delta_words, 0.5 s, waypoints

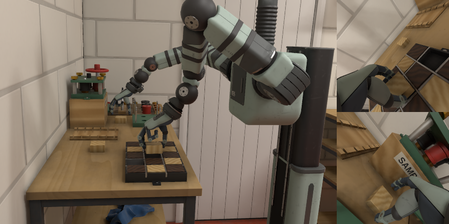R -217 354 1554, 0 100 1, -100 1 -7, 70, tips 13 -2 105, 20 80 105, 5 81 106, -9 33 55. L -37 340 1031, -1 100 5, 99 0 11, 47, tips 13 -10 104, 20 -70 106, 6 -69 105, -9 -36 48. Base. Camera 404, 1 22 98, 100 -3 0

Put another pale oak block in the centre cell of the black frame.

R right 1 down 3 tipaway 0 open 1t500500500i500500500m500500500r500500500 L up 1 tipaway 1 close 14t500485498i499507500m500509498r500501501 B500500500
